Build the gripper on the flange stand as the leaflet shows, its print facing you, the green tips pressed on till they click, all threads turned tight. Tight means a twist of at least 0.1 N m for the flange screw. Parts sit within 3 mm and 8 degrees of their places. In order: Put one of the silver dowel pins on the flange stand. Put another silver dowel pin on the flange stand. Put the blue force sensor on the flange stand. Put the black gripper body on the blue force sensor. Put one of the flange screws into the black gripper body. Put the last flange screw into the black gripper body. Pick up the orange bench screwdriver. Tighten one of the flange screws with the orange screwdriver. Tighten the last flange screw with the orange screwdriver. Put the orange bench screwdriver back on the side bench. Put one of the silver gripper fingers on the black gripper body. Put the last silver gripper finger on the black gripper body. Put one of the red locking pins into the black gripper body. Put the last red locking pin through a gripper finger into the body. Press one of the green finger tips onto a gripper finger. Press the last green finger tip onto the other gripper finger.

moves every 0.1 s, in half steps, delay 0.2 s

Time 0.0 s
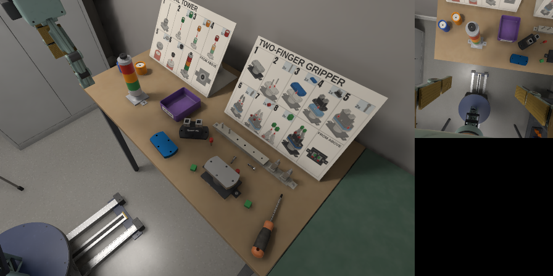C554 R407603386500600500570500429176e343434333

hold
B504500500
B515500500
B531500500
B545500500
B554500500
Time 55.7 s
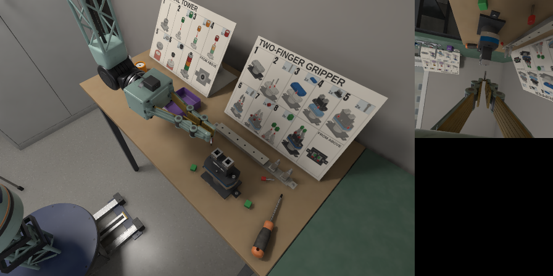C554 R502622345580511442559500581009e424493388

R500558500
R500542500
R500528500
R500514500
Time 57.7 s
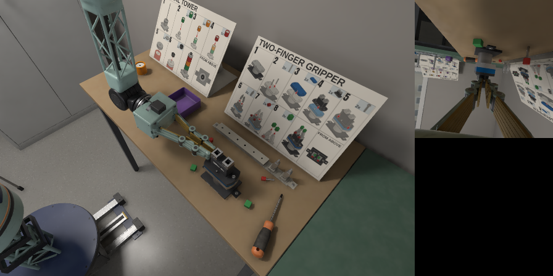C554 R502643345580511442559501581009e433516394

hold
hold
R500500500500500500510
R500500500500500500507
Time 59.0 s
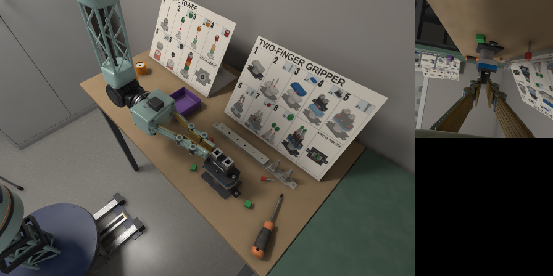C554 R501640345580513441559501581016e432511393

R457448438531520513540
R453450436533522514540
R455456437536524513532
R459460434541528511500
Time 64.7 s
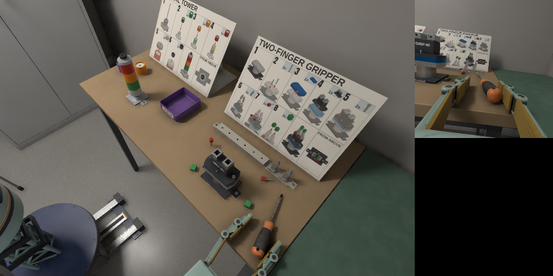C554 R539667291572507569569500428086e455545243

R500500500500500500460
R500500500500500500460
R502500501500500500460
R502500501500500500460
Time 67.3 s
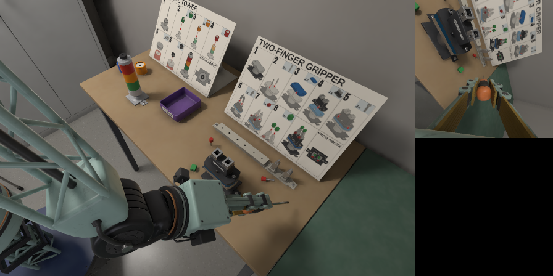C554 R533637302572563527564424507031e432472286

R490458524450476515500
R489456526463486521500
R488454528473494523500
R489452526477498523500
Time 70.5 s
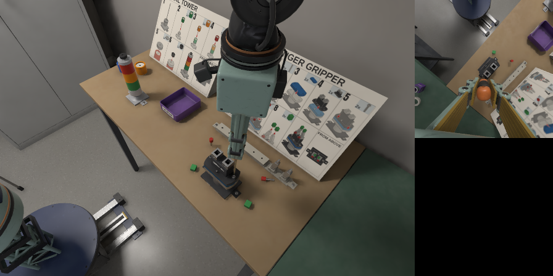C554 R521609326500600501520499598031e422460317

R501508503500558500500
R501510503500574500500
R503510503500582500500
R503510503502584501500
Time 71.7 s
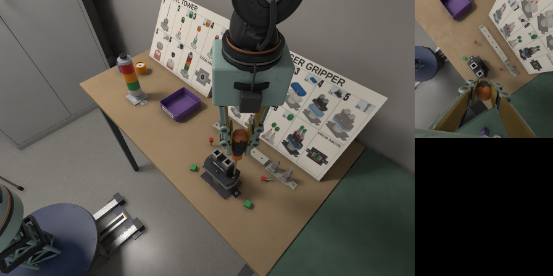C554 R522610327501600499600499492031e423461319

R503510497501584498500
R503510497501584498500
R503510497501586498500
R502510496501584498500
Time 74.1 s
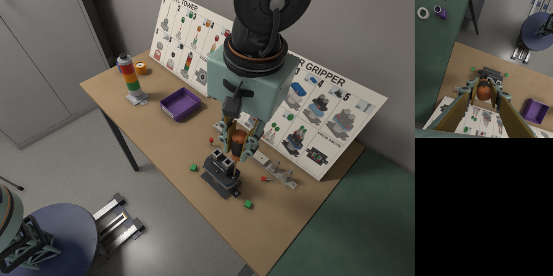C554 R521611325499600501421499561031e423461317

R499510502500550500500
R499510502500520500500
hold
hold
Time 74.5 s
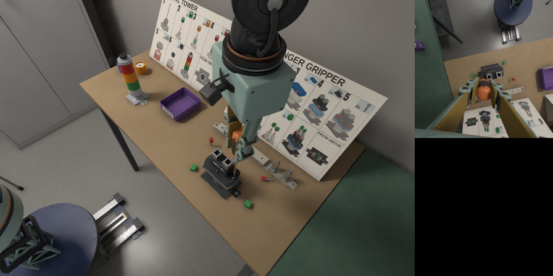C554 R521611326500600501461499592031e423461317

R501502498502466501500
R501496498502430501500
R501492498500414500500
R501492498500414500500
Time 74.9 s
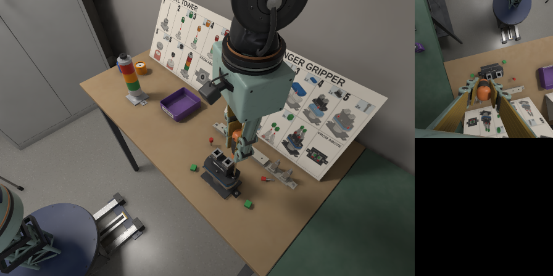C554 R521611326500600501461499592031e423461317

R501496498500414500500
R503500497500416500500
R503500499500416500500
R503498499500416500500
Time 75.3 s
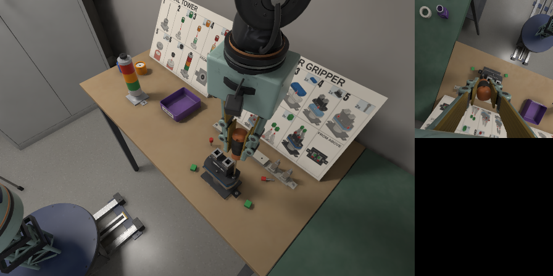C554 R521609325499600501415499553031e423461317

R504500500500416500500
R504498502500416500500
R504500502500416500500
R502500501500416500500
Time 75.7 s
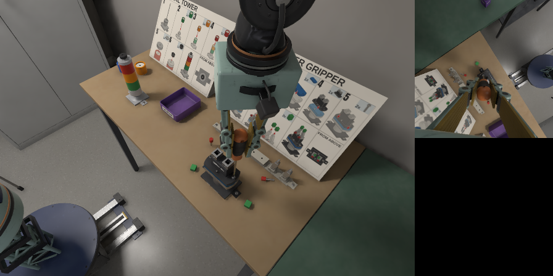C554 R521610325498600500400498494031e424461317

R502500501500414500500
R501500503500414500500
R501500503500414500500
R501500503500416500500
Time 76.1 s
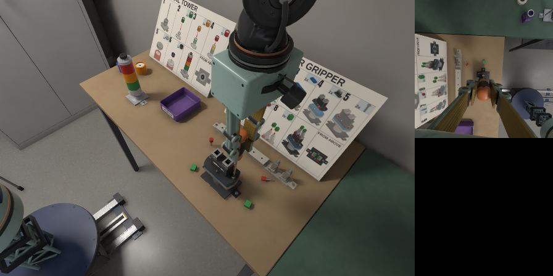C554 R522610325498600499427498431031e424462318

R501498503500416500500
R501500503500414500500
R501500503500414500500
R501500503500414500500
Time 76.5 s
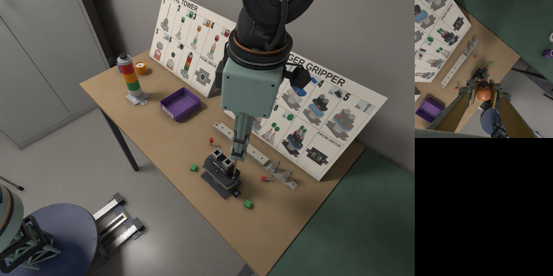C554 R522610326499600499480499402031e424462318

R498498504501416498500
R497498503501416498500
R497500501500416500500
R499500502500418500500
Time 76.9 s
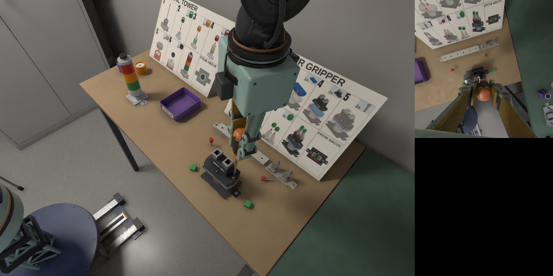C554 R523610326500600498535499406031e424461319

R499500502500418500500
R497498501500418500500
R497500501500418500500
R498502499500418500500
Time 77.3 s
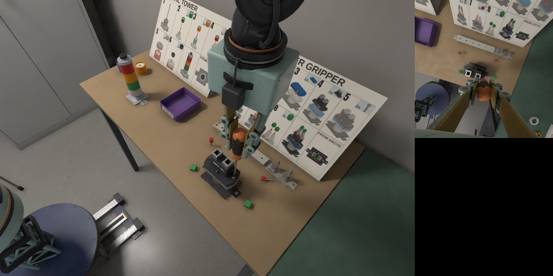C554 R522610327501600499586499449031e423460319

R496500498500416500500
R496498500500418500500
R496500500500418500500
R498502499500418500500
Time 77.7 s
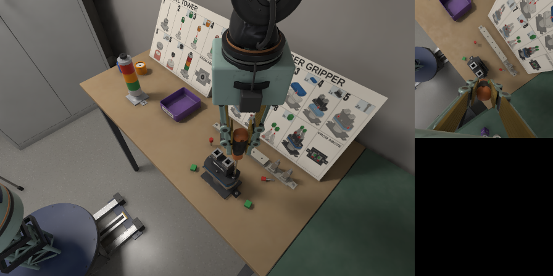C554 R522610327502600500600498507031e422460318

R499504497500418500500
R500504500
R499506502500516500500
R501506503500564500500
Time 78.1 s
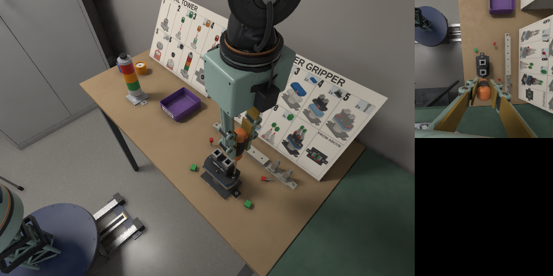C554 R521610327502600501583498556031e422460318

R504506502500582500500
R504506502502584501500
R504506502502584501500
R502506501501584498500
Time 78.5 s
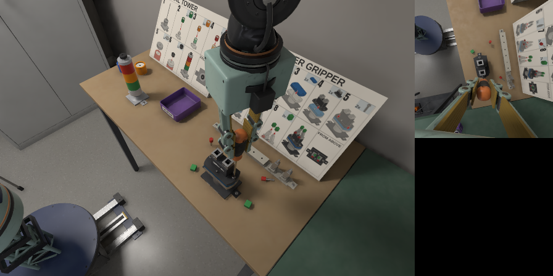C554 R521611327501600500594499535031e423460318

R502506501501586498500
R503506499501586498500
R503506497502584501500
R502506496501584498500
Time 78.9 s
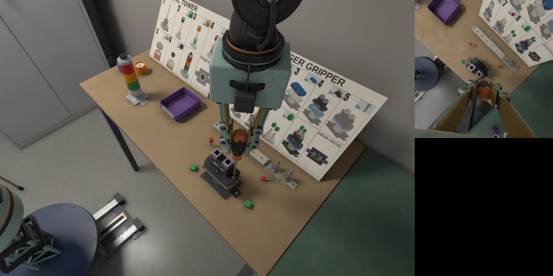C554 R522611327501600499599499483031e423461319

R502506496501586498500
R501506498500586500500
R503506497502584501500
R502504496500584500500
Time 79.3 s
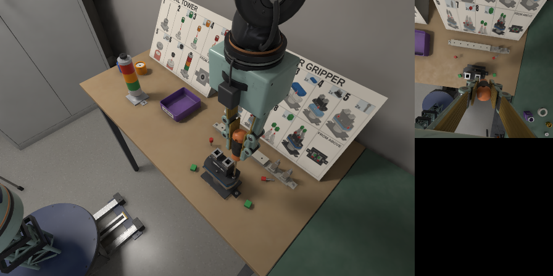C554 R522611327501600499571498429031e423461319

R500506496501586498500
R499506497500586500500
R500506496500586500500
R499506497500584500500
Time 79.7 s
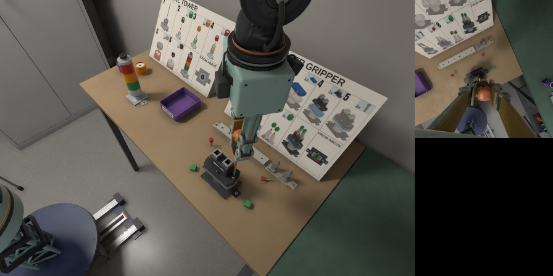C554 R523611326499600498517498402031e424462319

R499504497500584500500
R499506497500586500500
R499506497500588500500
R496506498501588498500
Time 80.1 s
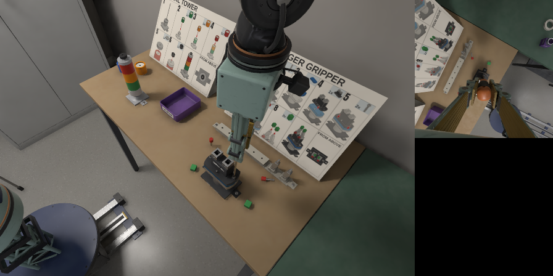C554 R522611326499600499458499409031e425462318

R496506498500588500500
R498506499500588500500
R498504499500588500500
R496504500500588500500
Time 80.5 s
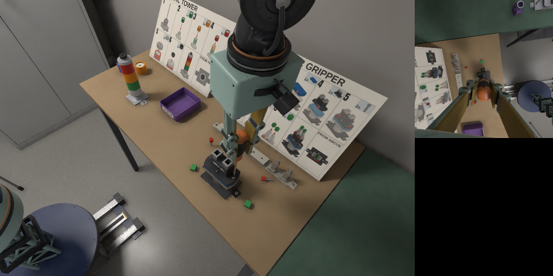C554 R522611325499600500409499459031e424462317

R496506500500586500500
R497504501500584500500
R497504501500584500500
R497504501502586501500
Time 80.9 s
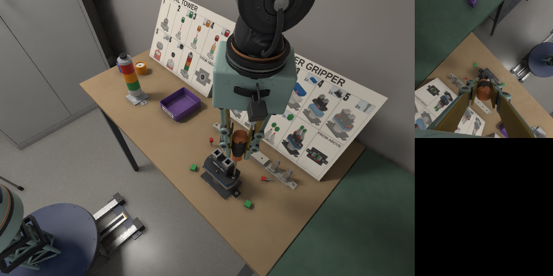C554 R521611325499600501402499521031e424461317

R497504501500586500500
R499504502500584500500
R498504504499578502500
R499504502502552501500
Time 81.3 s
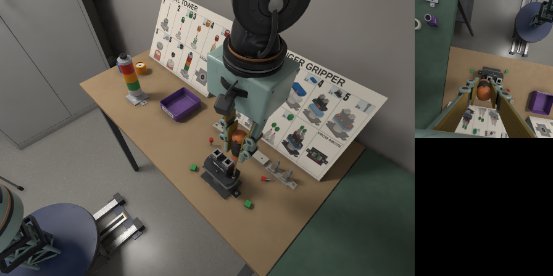C554 R521611325500600501432499573031e423461317

hold
hold
hold
R500500500500466500500
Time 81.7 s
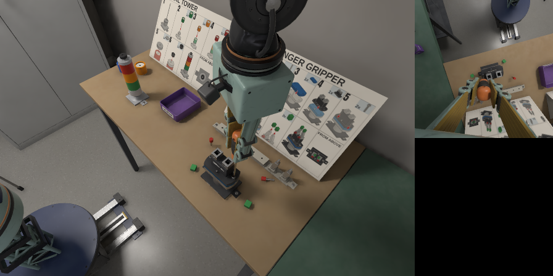C554 R521611326500600501464499593031e423460317

R501494498500430500500
R501492498500414500500
R501494498502414501500
R503498497500414500500
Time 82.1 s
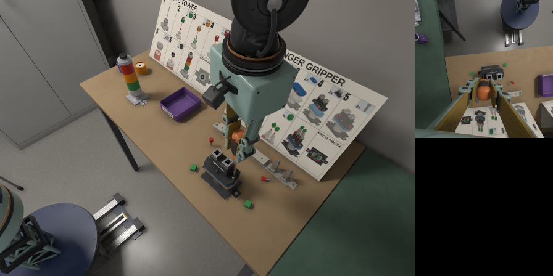C554 R521611325500600501443499582031e423461317

R503500497500414500500
R503498499500416500500
R503498499500416500500
R504500502500414500500
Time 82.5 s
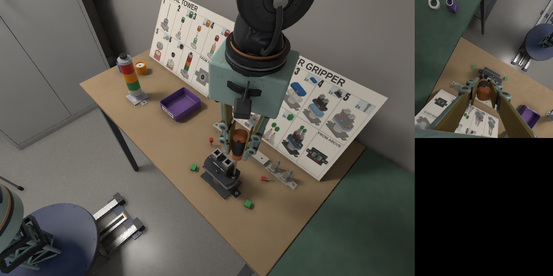C554 R521610325499600501408498540031e424461317

R504500502500414500500
R502500501500416500500
R502498501500416500500
R502500501500414500500
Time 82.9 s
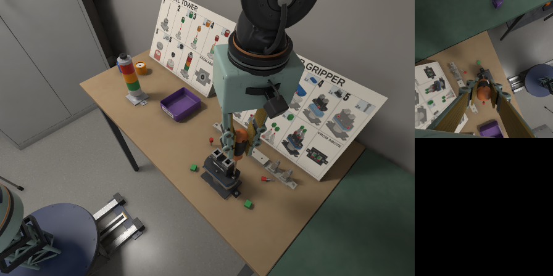C554 R522610325498600500404498471031e424462317

R503500503500414500500
R501500503500414500500
R501498503501414498500
R501498503501416498500
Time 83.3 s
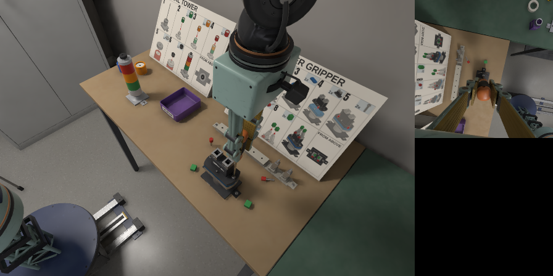C554 R522610325498600499433498426031e424462318

R501500503500416500500
R501500503500414500500
R499500502500414500500
R497498501500416500500
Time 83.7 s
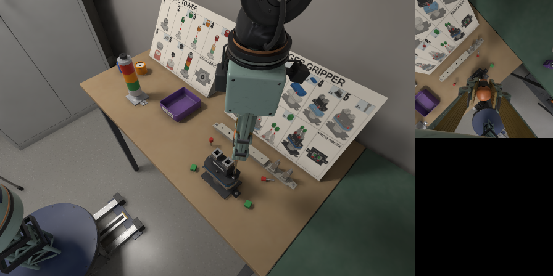C554 R523610326500600499496499400031e424461318

R498500504500416500500
R498500504500416500500
R499500502500416500500
R497498501500418500500
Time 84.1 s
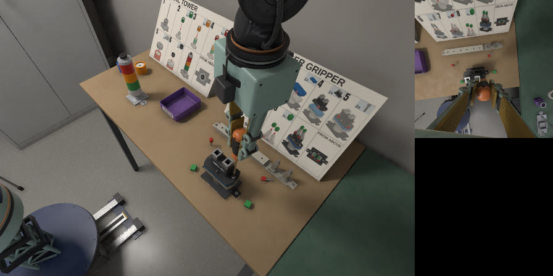C554 R522610326500600499548499412031e423461319

R497498501500418500500
R497500501500418500500
R498500499500418500500
R498500499500418500500
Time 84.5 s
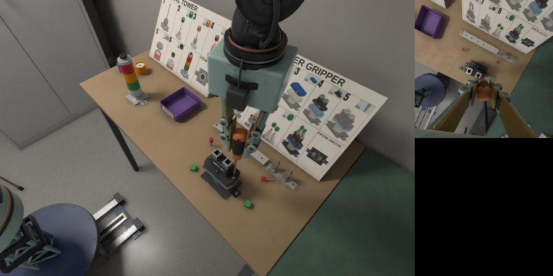C554 R522610327501600499593499463031e423460319

R496500500500418500500
R496502500500418500500
R496502498500418500500
R498502499502418501500
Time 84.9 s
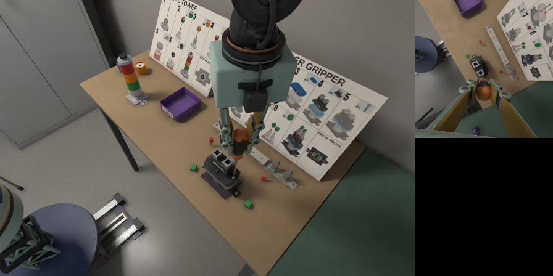C554 R521610327501600500598499521031e422460318

R500504500
R502506501500516500500
R502506501500564500500
R501506503500582500500
